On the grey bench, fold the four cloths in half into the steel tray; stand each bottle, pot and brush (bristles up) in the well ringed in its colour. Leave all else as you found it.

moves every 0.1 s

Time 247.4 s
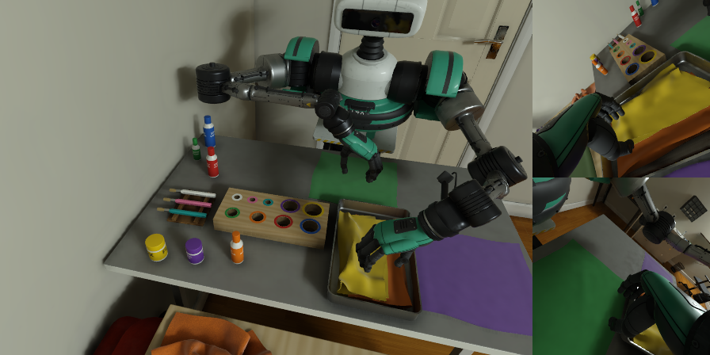C538 R559636434500600500597500475048t515515624i521579625m504579625r488579622l472581609e460591473 L557641365500600500597500476048t515485624i521421625m504421625r487420621l472419609e636619412

R502499505 L486490533500503500500e506502502
R503499504500501499500 L486492535501503500500
R503499504500501499500 L487493535501503500500
R503500505500502500500 L489495536
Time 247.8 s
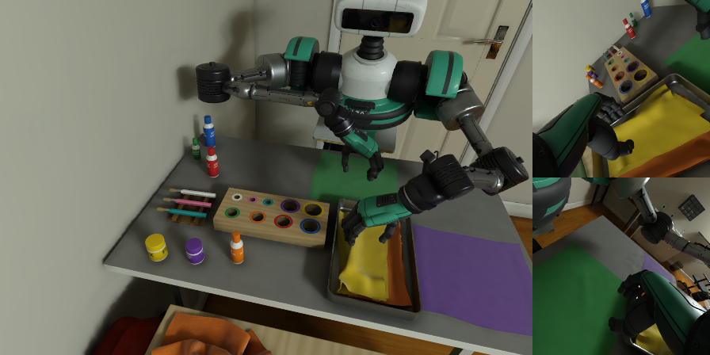C538 R560636436500600500596500474048t515515624i521579625m504579625r488579622l472581609e460590473 L552637379500600500596500472049t515485624i521421625m504421625r487420621l472419609e637620412

R502499505 L492497536
R503499504 L495499532
R502499503500501500500 L497499527
R502500502 L498500521
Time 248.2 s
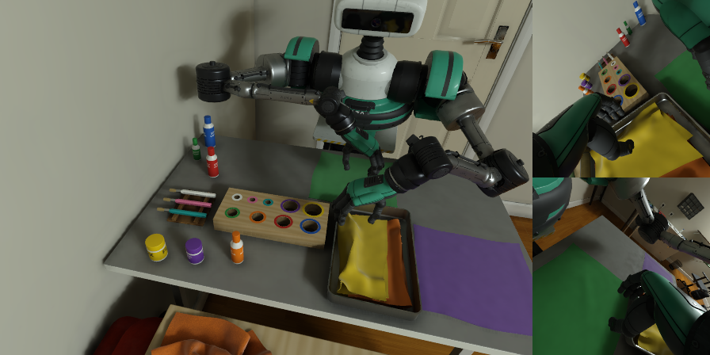C538 R561636437500600500596500472048t515515624i521579625m504579625r488579622l472581609e460590473 L549637392500600500596500472049t515485624i521421625m504421625r487420621l472419609e640623414

R501500502 L499500515
L499500508
hold
L500499500500500501500
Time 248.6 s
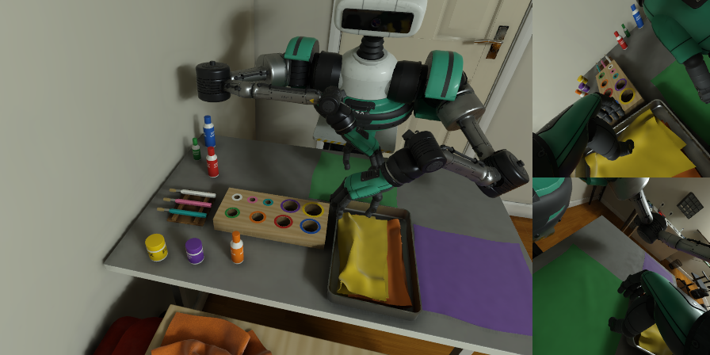C538 R562636438500600500596500471048t515515624i521579625m504579625r488579622l472581609e460590473 L549637396500600500596500472049t515485624i521421625m504421625r487420621l472419609e641624415

hold
hold
B499500500
B491499500
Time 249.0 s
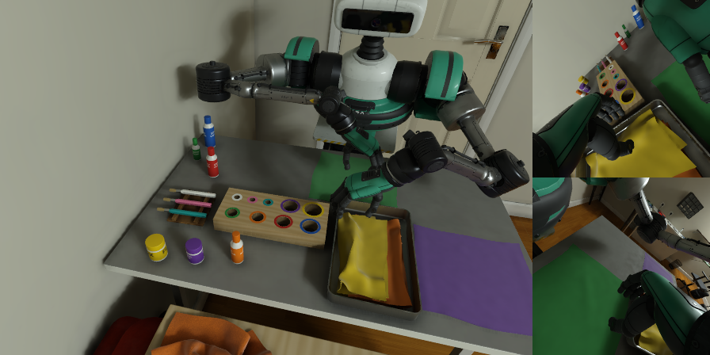C538 R562636438500600500596500471048t515515624i521579625m504579625r488579622l472581609e460590473 L549637396499600500596501472049t515485624i521421625m504421625r487420621l472419609e641624415

L500500501 B477499500
B461498500
B449497500
B443497500
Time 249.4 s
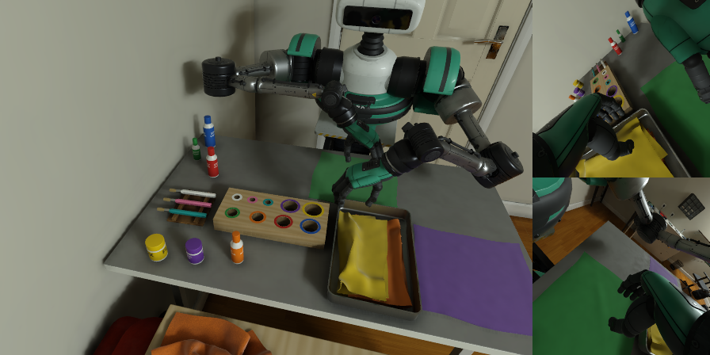C538 R565636451500600500596500471048t515515624i521579625m504579625r488579622l472581609e464590487 L553637409499600500596501472049t515485624i521421625m504421625r487420621l472419609e645624428

B445497500
B453497500
B466498500
B482499500
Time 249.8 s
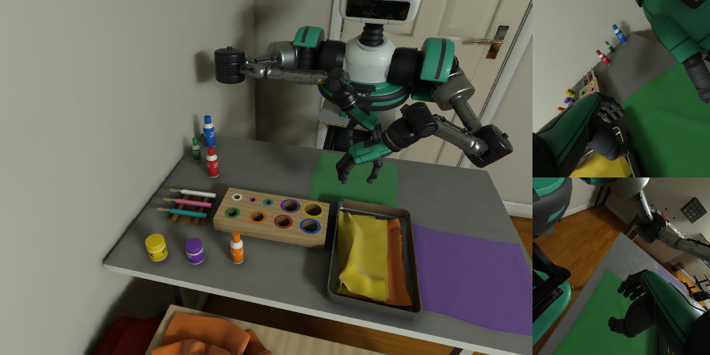C538 R570636469500600500596500471048t515515624i521579625m504579625r488579622l472581609e469590505 L558636428499600500596501472049t515485624i521421625m504421625r487420621l472419609e650624447

hold
hold
hold
hold
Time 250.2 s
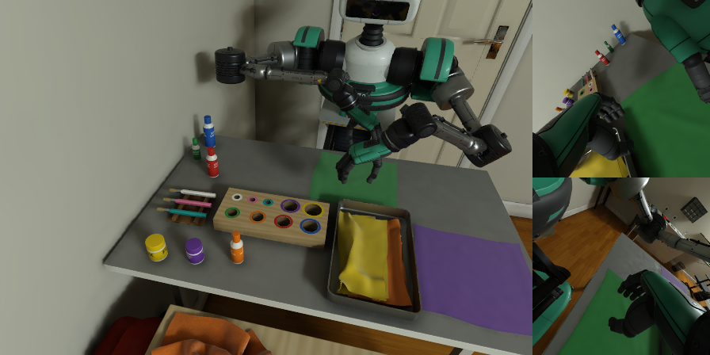C538 R571637471500600500596500471048t515515624i521579625m504579625r488579622l472581609e469590507 L558637429500600500596501472049t515485624i521421625m504421625r487420621l472419609e651624448

hold
hold
hold
R500503499 L500503500
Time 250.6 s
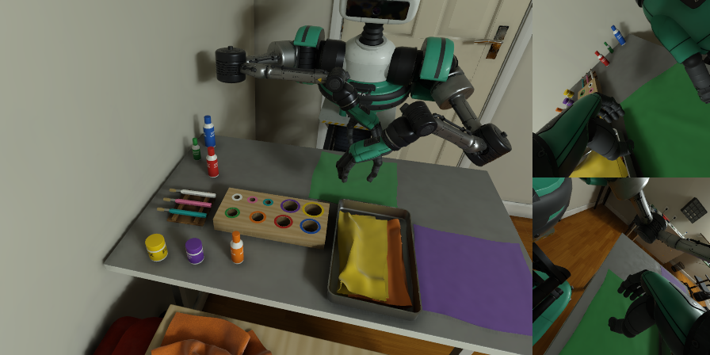C538 R571636471500600500596500471048t515515624i521579625m504579625r488579622l472581609e469590507 L558637430499600500596501472049t515485624i521421625m504421625r487420621l472419609e651624449

R500505501 L500505501
R501508501 L501508503
R501511501 L501511503500501500500
R501515501500501500500 L501515503
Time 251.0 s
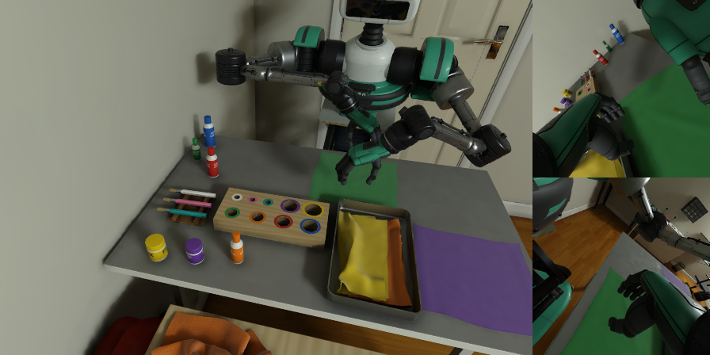C538 R571639471500600500596500471048t515515624i521579625m504579625r488579622l472581609e469591506 L558640430499600500596501471049t515485624i521421625m504421625r487420621l472419609e651626449

R501518501 L501518503
R501519501 L501520504500501500500
R501519501500501500500 L501519504
R501516501 L501517504
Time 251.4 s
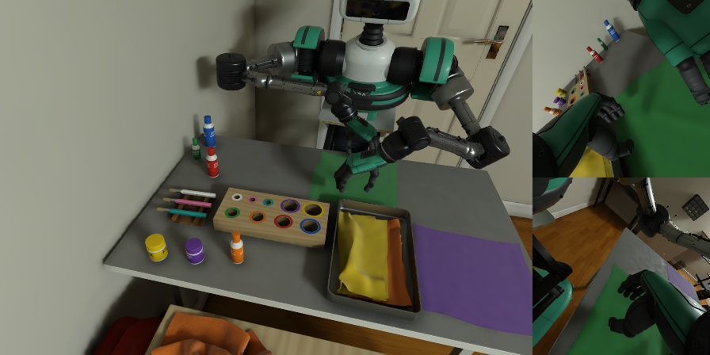C538 R571647471500600500595500470048t515515624i521579625m504579625r488579622l472581609e469595506 L559648432499600500595501470049t515485624i521421625m504421625r487420621l472419609e653629451

R501513501 L501513503500501501500
R501510501 L501510502
R500507501 L500507501
R500504500 L500504501
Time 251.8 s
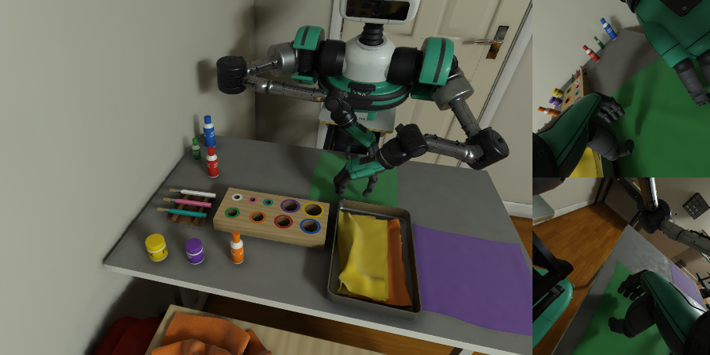C538 R572652472500600500595500470048t515515624i521579625m504579625r488579622l472581609e469597506 L559652433499600500595501469049t515485624i521421625m504421625r487420621l472419609e654631453

R500501500
hold
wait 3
R500499501
hold
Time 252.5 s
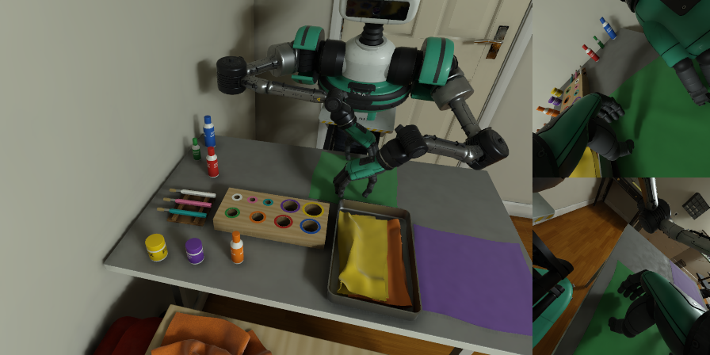C538 R572652472500600500595500470048t515515624i521579625m504579625r488579622l472581609e469597506 L559653433499600500595501469049t515485624i521421625m504421625r487420621l472419609e655631453

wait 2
R500501500
R500502500 L500502501
R500503500 L500503501
R501503500 L500504500
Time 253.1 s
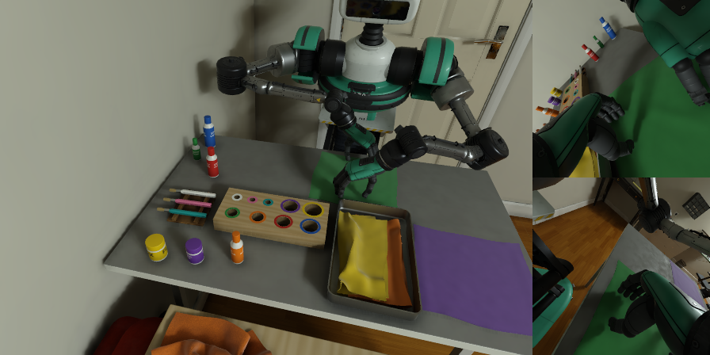C538 R571653472500600500595500470048t515515624i521579625m504579625r488579622l472581609e469598506 L559654433499600500595501469049t515485624i521421625m504421625r487420621l472419609e655631453

R501503501 L500503500
R500502501500501499500 L500503500
R500502500 L500503500
R500503500500500500500 L500503500
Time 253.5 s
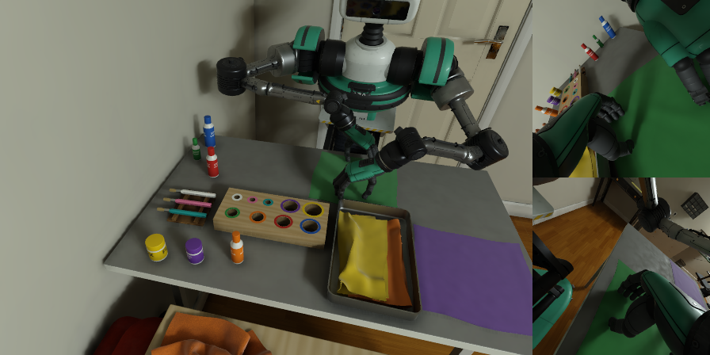C538 R572654472501600500595499469048t515515624i521579625m504579625r488579622l472581609e469598506 L559654433499600500595501469049t515485624i521421625m504421625r487420621l472419609e655632454

R500504500
L500503500
R499503500 Lt500500501
Ri500501500
R499502500m500501500
hold
Rt500500501
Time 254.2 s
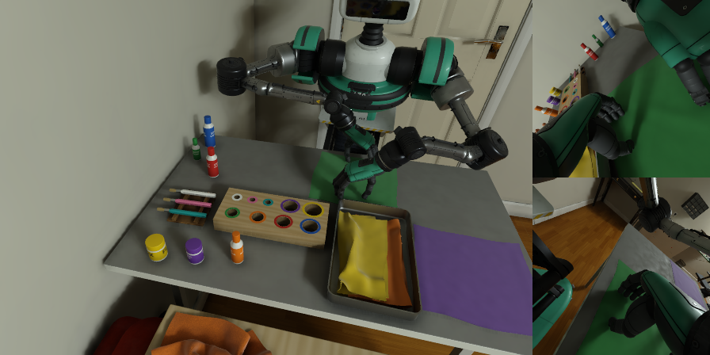C538 R572654472501600500595500469049t515515624i521579625m504579625r488579622l472581609e469599506 L559654433499600500595501469049t515485625i521422625m504421625r487420621l472419609e654632453

Rm500501501
hold
hold
R500503500t500499500 L500503500501500500500
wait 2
Rt500499500
L500503500500500500500
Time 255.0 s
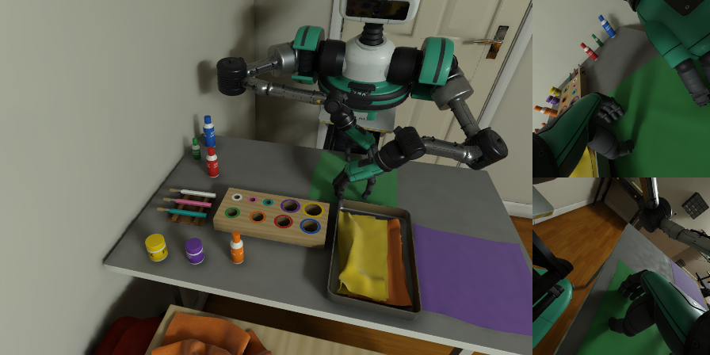C538 R572654472500600500595500469049t515515625i521579625m504579625r488579622l472581609e469598506 L559654433500600500595500469049t515485625i521422625m504421625r487420621l472419609e654631453

R500502500
hold
Rm501501500
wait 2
Rt500502500i500498500m500498500r500497500l500499500 Lt500498499i500502500m500502500r500502500l500501500
Rt500508500i500492500m500492500r500492500l500493500 Lt500492499i500507500m500507500r500508500l500507500
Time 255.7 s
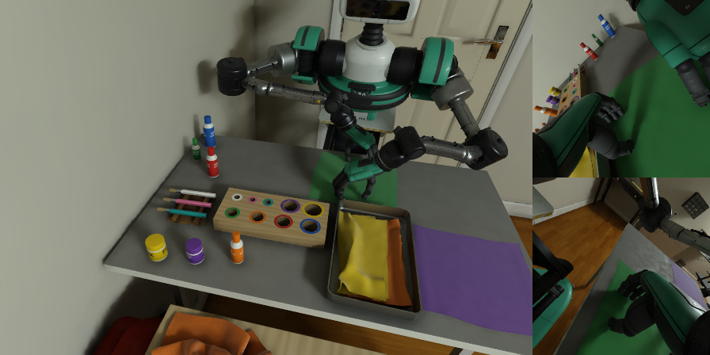C538 R572654472500600500595500469049t515515625i521579625m504578625r488578622l472581609e469598506 L559654433500600500595500470048t515485625i521422625m504421625r487421621l472419609e654631453

R499503500i500491500m500491500 Lt500488500i500511500m500512500r500512500l500511500
Rt501515497i500494499m500497499r500497500 Lt500494500i500503500m500501500r500504500l501504500
Rt503532491i499487497m500494498r500497500l500496500 Lt501480495i500510498m500506498r500503500l501503500
R501502499t505544484i499481494m500491497r500497500l500496500 Lt503464487i499518495m500509497r500503500l500503500
